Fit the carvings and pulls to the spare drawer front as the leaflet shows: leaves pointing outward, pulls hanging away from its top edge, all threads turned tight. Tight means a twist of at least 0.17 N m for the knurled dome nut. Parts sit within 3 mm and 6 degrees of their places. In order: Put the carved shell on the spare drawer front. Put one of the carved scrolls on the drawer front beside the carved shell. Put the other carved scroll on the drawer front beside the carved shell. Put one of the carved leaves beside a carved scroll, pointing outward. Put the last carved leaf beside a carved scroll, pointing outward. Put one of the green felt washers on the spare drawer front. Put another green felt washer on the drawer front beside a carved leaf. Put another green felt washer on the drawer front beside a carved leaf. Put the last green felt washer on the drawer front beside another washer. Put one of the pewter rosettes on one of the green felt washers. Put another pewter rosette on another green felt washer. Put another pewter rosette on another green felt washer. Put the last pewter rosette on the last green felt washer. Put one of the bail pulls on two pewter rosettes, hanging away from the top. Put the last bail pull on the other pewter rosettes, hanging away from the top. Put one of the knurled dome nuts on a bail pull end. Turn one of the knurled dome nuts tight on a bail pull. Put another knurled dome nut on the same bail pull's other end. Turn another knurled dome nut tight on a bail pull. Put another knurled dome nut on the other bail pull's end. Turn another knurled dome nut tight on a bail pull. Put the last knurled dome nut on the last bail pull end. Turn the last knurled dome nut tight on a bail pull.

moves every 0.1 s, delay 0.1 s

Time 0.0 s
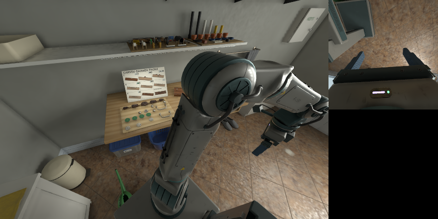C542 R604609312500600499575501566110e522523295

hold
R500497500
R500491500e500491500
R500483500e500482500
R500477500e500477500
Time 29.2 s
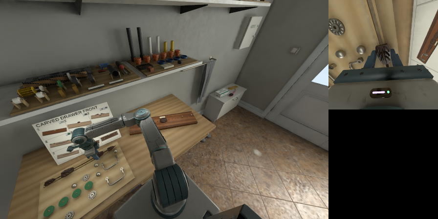C542 R385684339500600500454500589040e467620367

R504474503500503500500
R509469506500506500500e510484504
R519475514500516500500e521489508
R528486522499526500500e532493511
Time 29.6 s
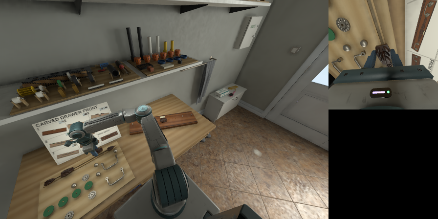C542 R389672342500600500465499594040e472613369

R533494526499532500500e536495511
R533498525500533499500e535499509
R532499524500534499500e536501508
R532500524500534499500e535499506
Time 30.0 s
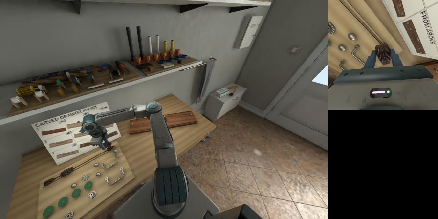C542 R401670351500600500506500600040e484611372

R532500525500533500500e537499505
R532501524500533500500e535499503
R532499524500534500500e536499502
R533501524500533499500e533499500
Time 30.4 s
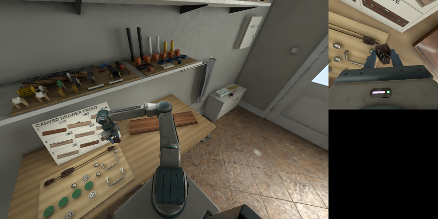C542 R417671363499600500559500581040e504612375

R532500525500533499500e534498499
R532500525500533499500e533501498
R532499524500534500500e533499496
R532501524500534500500e533498495
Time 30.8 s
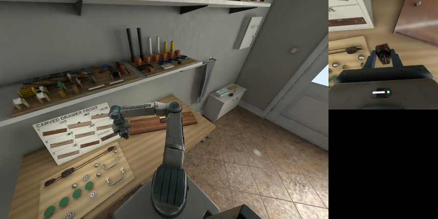C542 R430671373500600500590500543040e518612374

R532499524500533500500e532497494
R532498525500533499500e528497494
R532501524500533499500e528499493
R531501524501533500500e528501492
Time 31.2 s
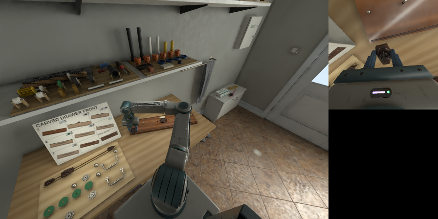C542 R443671382500600500600500500040e528611372

R532500524501534500500e525501492
R532500525500534500500e525498491
R532500525500533500500e523498491
R532500524500533499500e521498491
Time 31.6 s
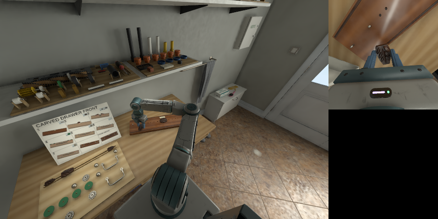C542 R458671394500600500585500447040e542611367

R532499524500533499500e520499491
R532500524500533500500e519501491
R532500525500534500500e516499492
R532501525500533500500e515499492
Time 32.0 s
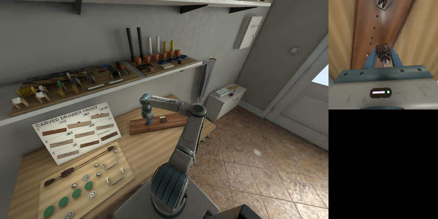C542 R470671403500600500554500416040e548611364

R531501524501531500500e514499492
R529502522501529499500e512500493
R525504519500521499500e507502496
R520506515500512500500
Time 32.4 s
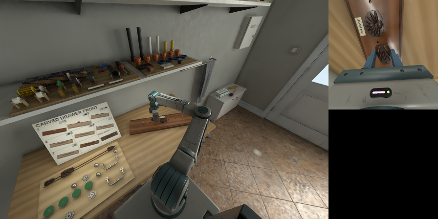C542 R484673414500600500510500400040e554611361

R513509510500505500500
R507508505
R502506502
hold
